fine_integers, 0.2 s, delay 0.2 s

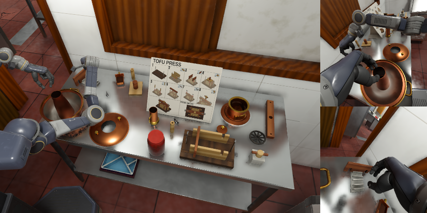R 686 -315 174, 20 12 -97, 86 45 23, 21, tips 15 29 124, 24 65 125, 6 65 125, -10 40 66, -21 39 60. L 476 -148 265, -36 -16 -92, -37 93 -1, 21, tips 15 -29 125, 23 -65 126, 6 -65 125, -10 -40 66, -22 -39 59. Base. Camera -417 -738 1179, 61 -2 -79, -5 -100 -2
68615,-31547,17351,15678,25807,3156,2081,1512,2897,12428,2384,6482,12549,614,6474,12544,-992,4010,6611,-2089,3939,5966,47611,-14823,26544,5196,-26972,1248,2105,1484,-2875,12472,2340,-6478,12583,615,-6481,12531,-980,-4014,6596,-2158,-3918,5918,0,0,0

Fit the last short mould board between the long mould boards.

72306,-28112,15081,12171,26262,912,2118,1518,2856,12437,2385,6507,12554,553,6481,12529,-1000,4040,6652,-2056,3942,5972,47615,-14814,26552,5196,-26971,1253,2152,1497,-2855,12475,2340,-6568,12580,612,-6565,12526,-990,-4034,6553,-2137,-3928,5920,3,-2,1
